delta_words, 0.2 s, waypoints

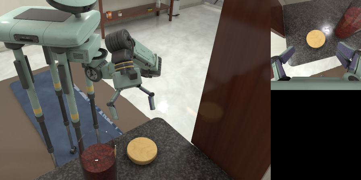R 1 507 543, 22 79 -57, -93 0 -36, 120. Camera 1695, 0 60 80, 100 -1 0

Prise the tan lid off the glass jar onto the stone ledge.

done
